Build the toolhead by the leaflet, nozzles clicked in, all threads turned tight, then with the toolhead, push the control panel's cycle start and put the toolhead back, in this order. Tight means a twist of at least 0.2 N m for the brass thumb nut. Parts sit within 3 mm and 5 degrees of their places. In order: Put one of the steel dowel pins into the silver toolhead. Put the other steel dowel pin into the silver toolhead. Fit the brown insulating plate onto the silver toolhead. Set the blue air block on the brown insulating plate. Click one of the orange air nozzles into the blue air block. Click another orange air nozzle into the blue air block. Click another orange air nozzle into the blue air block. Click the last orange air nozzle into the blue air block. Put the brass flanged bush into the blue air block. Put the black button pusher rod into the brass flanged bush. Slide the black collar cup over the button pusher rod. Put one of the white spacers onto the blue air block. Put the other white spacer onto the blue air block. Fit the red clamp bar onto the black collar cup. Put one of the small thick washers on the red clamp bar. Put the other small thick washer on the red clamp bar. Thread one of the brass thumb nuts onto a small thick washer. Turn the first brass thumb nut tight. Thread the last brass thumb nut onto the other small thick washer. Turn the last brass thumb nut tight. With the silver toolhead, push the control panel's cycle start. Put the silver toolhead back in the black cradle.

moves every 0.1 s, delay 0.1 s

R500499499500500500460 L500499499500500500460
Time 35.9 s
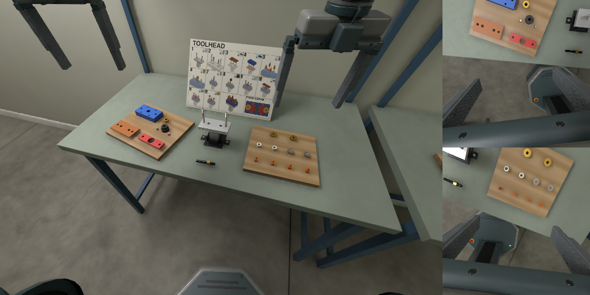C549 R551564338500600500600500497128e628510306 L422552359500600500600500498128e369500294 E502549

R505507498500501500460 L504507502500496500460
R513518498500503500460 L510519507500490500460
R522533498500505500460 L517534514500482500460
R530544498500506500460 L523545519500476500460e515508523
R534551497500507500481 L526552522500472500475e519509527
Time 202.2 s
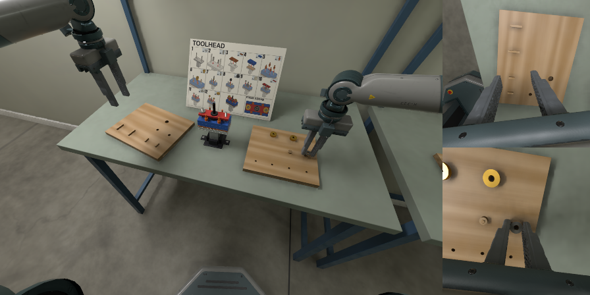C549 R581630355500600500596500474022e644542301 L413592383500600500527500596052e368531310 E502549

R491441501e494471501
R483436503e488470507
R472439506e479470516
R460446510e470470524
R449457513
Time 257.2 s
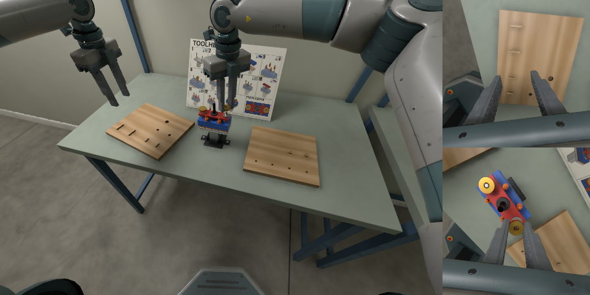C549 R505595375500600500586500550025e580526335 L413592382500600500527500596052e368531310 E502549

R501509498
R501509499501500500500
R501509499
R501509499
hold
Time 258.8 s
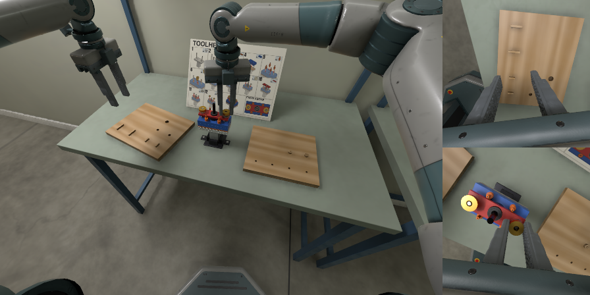C549 R505600376501600500600499499025e580527336 L413592383500600500527500596052e368531310 E502549

R500501499500571500500
R500501499500571500500e496489497
R500501499501571500500
R500501499501571500500
R500501499501571500500
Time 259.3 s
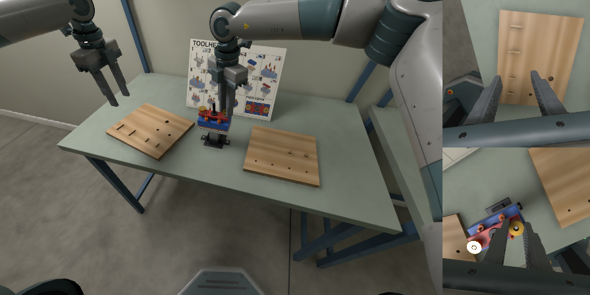C549 R505600376500600500555500416025e579522335 L413592383500600500527500596052e368531310 E502549

R500501499500571500500
R500501499500571501500e493487497
R500501499501571501500
R500501498501571500500
R500501499500571500500
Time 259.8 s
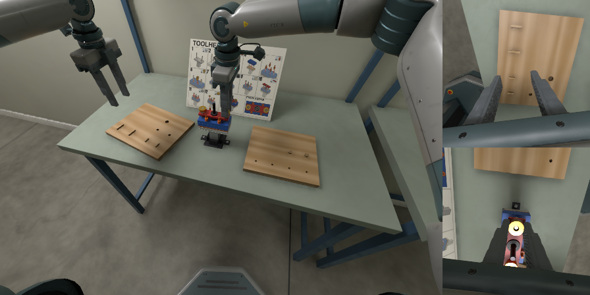C549 R505600376500600500461500408025e577516333 L413592383500600500527500596052e368531310 E502549

R500500499500571500500
R500500499500571500500e489484495
R500500499501571500500
R500500499501571500500
R500500499500571500500
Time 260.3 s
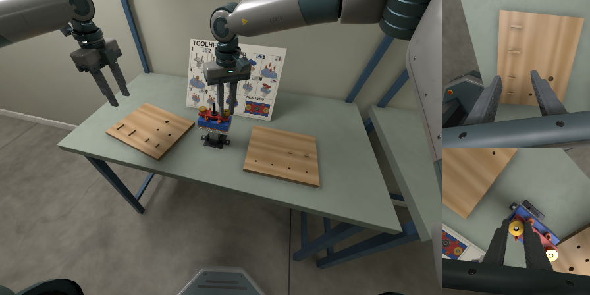C549 R505600375500600500404500471025e574509331 L413592383500600500527500596052e368531310 E502549

R500500499500571500500
R500500499500571500500
R500500499501571500500e480482492
R500500499500570500500
R500500499500570500500
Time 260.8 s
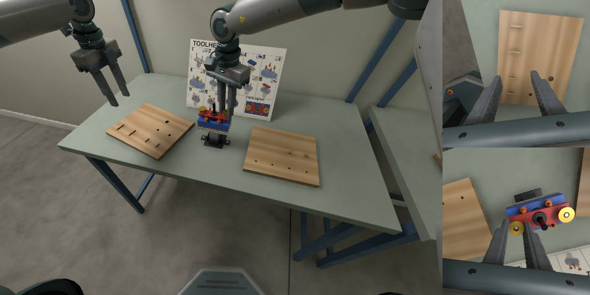C549 R505600376500600500429500571025e569502328 L413592383500600500527500596052e368531310 E502549

R500500499500571500500
R500500499500567500500
R500500499500549500500
R500500499500528500500
hold
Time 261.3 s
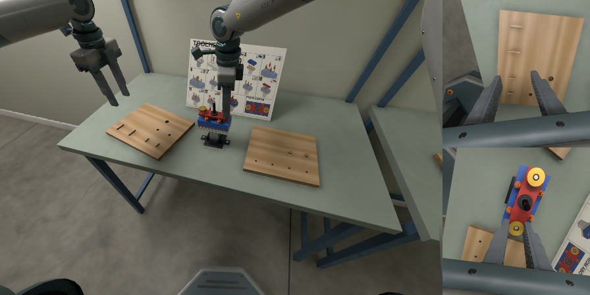C549 R505600376500600500513500599025e562494323 L413592383500600500527500596052e368531310 E502549

hold
hold
hold
R500500499500500500510
hold
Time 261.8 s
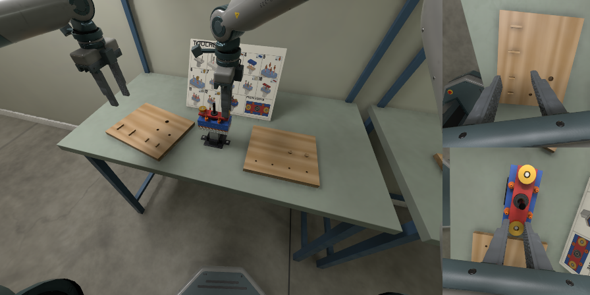C549 R505600376500600500523500597025e561494323 L413592383500600500527500596052e368531310 E502549

hold
hold
R502499498500488500500
R501499498500466500500e514516510
R501499498500445500500e523525515
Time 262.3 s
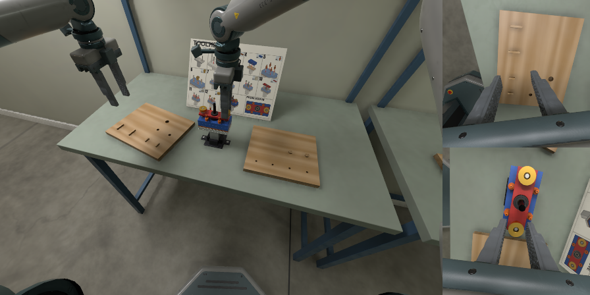C549 R505600375500600500521500598035e561494323 L413592382500600500527500596052e368531310 E502549

R501499499500433500500
R502499500500429500500
R501499499500428500500
R501499499500427500500
R501499498500427501500
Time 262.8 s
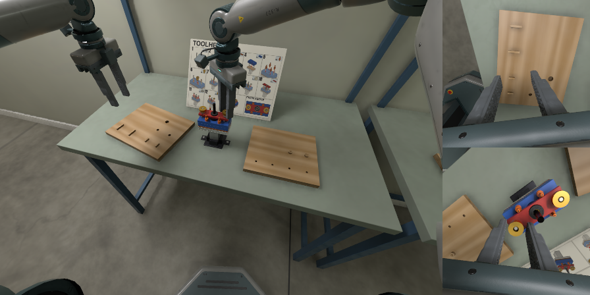C549 R505600375500600500440500580035e569503328 L413592382500600500527500596052e368531310 E502549

R501499499500427501500
R501499499500427501500
R501500499500427500500e507521508
R501500499500427500500
R501499499500427500500
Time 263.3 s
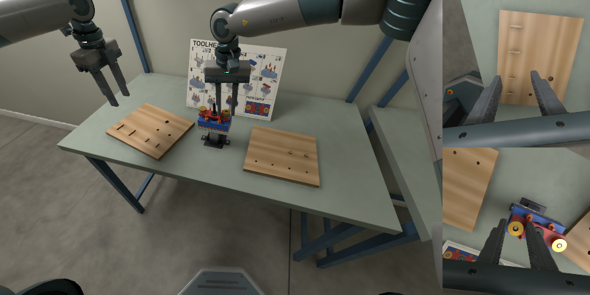C549 R505600375500600500400500491035e575512331 L413592382500600500527500596052e368531310 E502549

R501499499500427500500
R501499499500427500500e504517505
R501500498500426500500
R501499499500426500500
R501499498500427500500
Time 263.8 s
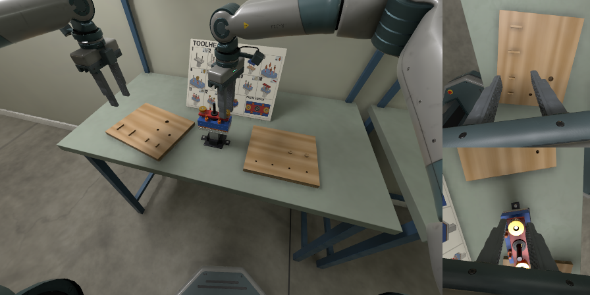C549 R505600375500600500456500410035e578518333 L413592382500600500527500596052e368531310 E502549

R501499499499427500500
R501499499499427500500
R501500499499427500500e500514504
R501499499500427500500
R501499499500427500500
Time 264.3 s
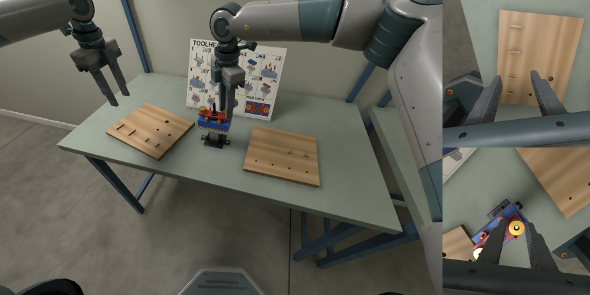C549 R505600375500600500553500416035e580524335 L413592382500600500527500596052e368531310 E502549

R501499498500426500500
R501499499500426500500
R501500499500427500500
R501499499500427500500e500511502
R501499499500427500500
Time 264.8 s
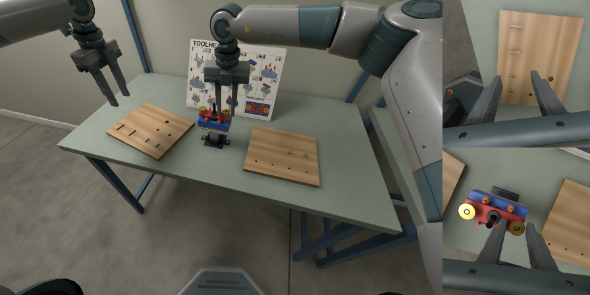C549 R505600375500600500600500502035e581529336 L413592382500600500527500596052e368531310 E502549

R501499498500439500500
R501499498500460500500
hold
hold
hold
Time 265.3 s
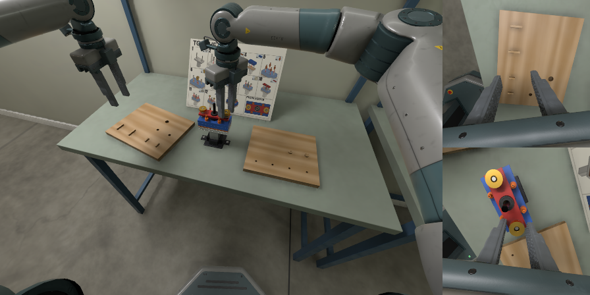C549 R505600375500600500572500569035e581532336 L413592382500600500527500596052e368531310 E502549

hold
R501499499500500500465
hold
hold
hold
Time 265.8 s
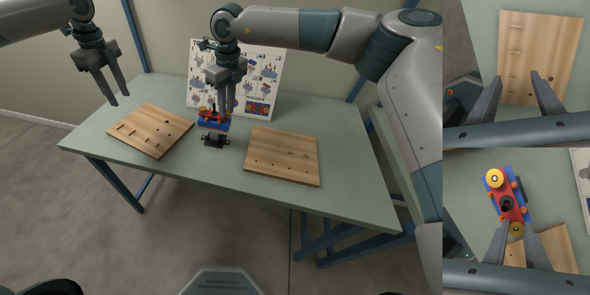C549 R505600375500600500572500570025e581532336 L413592382500600500527500596052e368531310 E502549

R500499498500504500500
R500499498500523500500
R500499499500545500500e497494499
R500499499500562500500
R500499499500570500500
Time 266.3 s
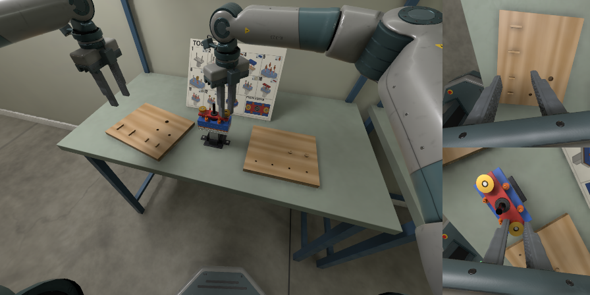C549 R505600375500600500588500547025e581531336 L413592382500600500527500596052e368531310 E502549

R501500498501572500500
R501500498501573500500
R501500498501574500500e497490498
R501500499500574500500
R500500499500574500500
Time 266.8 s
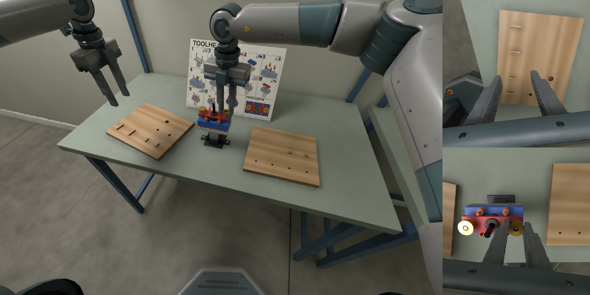C549 R505600375500600500592500460025e580527336 L413592382500600500527500596052e368531310 E502549

R500500499500573500500
R500500498500573500500e494489498
R500500498501573500500
R500500498501573500500
R500500498500574500500
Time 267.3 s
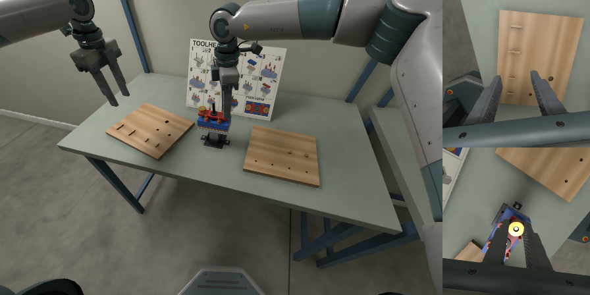C549 R505600375501600500503500400025e579522334 L413592382500600500527500596052e368531310 E502549

R500500499500574501500e493487497
R500500499500574501500
R500500499500573500500
R500500499500573500500
R500500499500573500500
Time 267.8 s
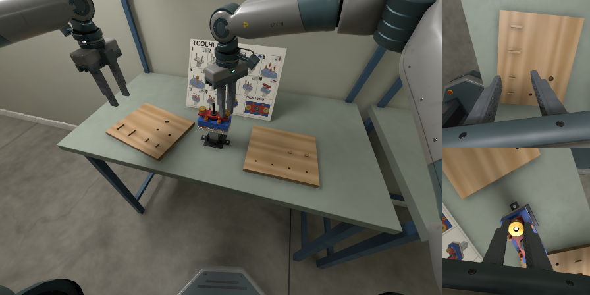C549 R505600375500600500416500445025e577516333 L413592382500600500527500596052e368531310 E502549

R500500499501573500500e489484495
R501500499501574500500
R501500499501574500500
R501500499500574500500
R501500499500573500500e483482493
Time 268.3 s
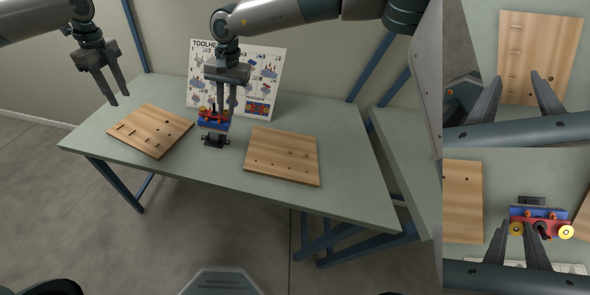C549 R505600375500600500410500543025e574508330 L413592383500600500527500596052e368531310 E502549

R501500499500573500500
R500500499500573500500
R500500499500573499500
R500500499500570500500
R501499499500551500500
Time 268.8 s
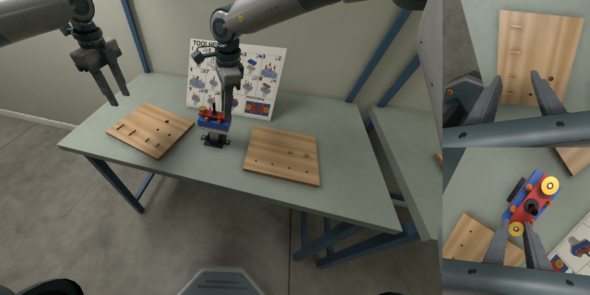C549 R505600375500600500489500599025e567500326 L413592383500600500527500596052e368531310 E502549

R501500499500529500500
hold
hold
hold
hold
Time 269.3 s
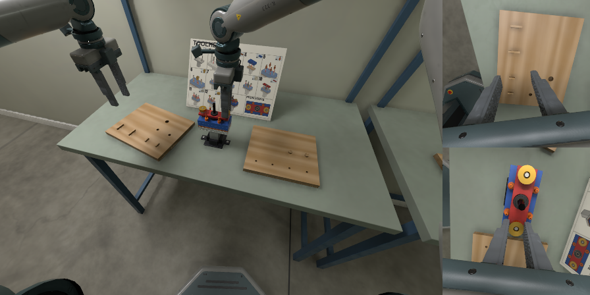C549 R505600375500600500524500597025e564496324 L413592382500600500527500596052e368531310 E502549

R501499499500500500510
hold
hold
hold
R501499498500487500500
R501499498500465500500
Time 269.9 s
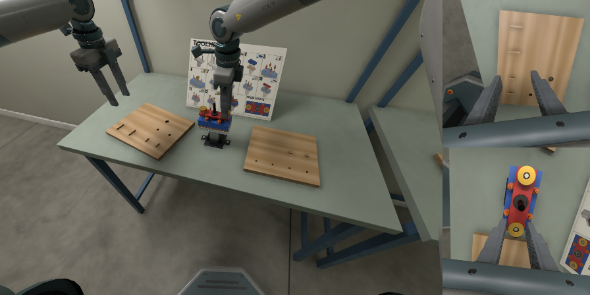C549 R505600375500600500524500597035e564496324 L413592382500600500527500596052e368531310 E502549

R501500498500445500500
R501499499500433500500
R501499499500428500500
R501499499500426500500
R501499499500426500500
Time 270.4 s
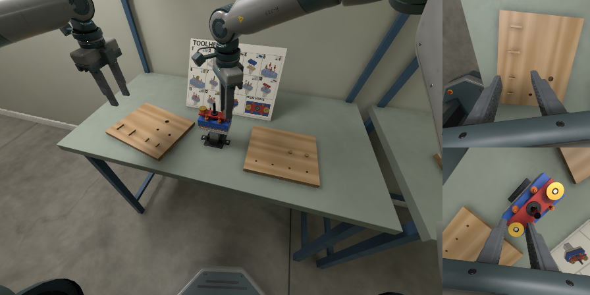C549 R505600375500600500457500590035e569502327 L413592382500600500527500596052e368531310 E502549

R501499499500426501500e512522509
R501499499500426501500
R501499499500426501500
R501499499500426500500
R501499499500426500500
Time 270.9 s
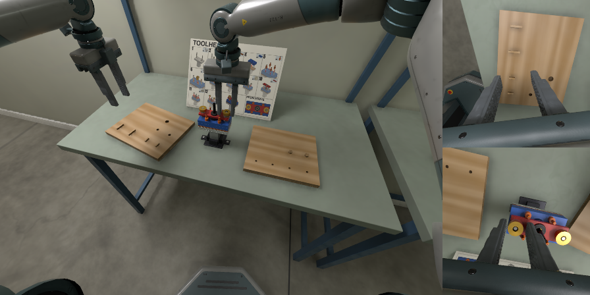C549 R505600375500600500400500509035e575510331 L413592382500600500527500596052e368531310 E502549

R501499499500426500500e505519507
R501499499500426500500
R501499499500426500500
R501500498500426500500
R501499499500426500500
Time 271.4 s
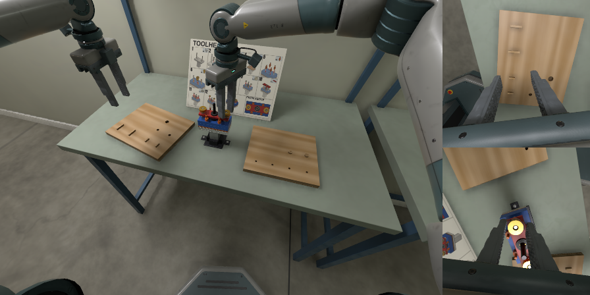C549 R505600375500600500441500419035e578518333 L413592382500600500527500596052e368531310 E502549

R502499499500426500500e501516505
R501499499500426500500
R501499498499426500500
R501499498499426500500
R501499499500426500500e500514504
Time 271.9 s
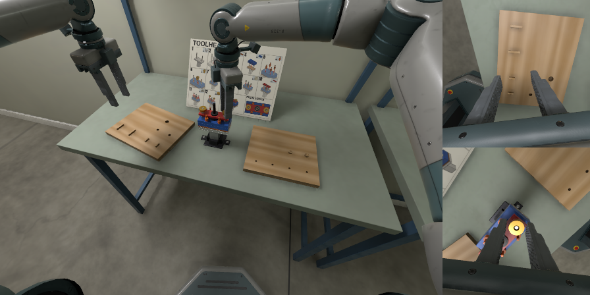C549 R505600375500600500539500408035e580524335 L413592382500600500527500596052e368531310 E502549

R501499499500426500500
R501499499500426500500
R501499499500426500500
R501500499500426500500
R501499499500426500500e497510503
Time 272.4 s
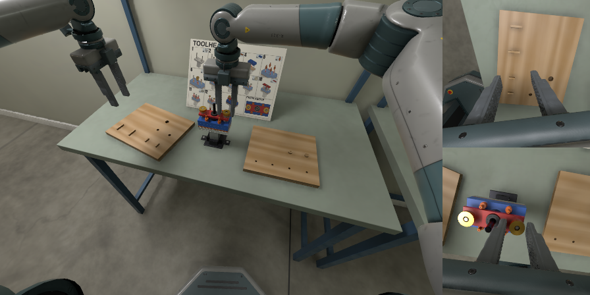C549 R505600375500600500599500486035e581529336 L413592382500600500527500596052e368531310 E502549

R501499498500426500500
R501498499500439500500
R501499499500460500500
hold
hold
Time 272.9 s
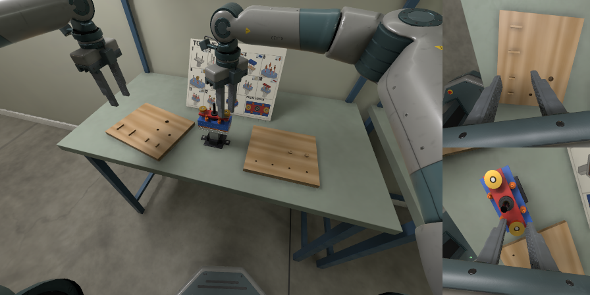C549 R505600375500600500572500570035e581532336 L413592382500600500527500596052e368531310 E502549

hold
hold
R501499498500500500465
hold
hold
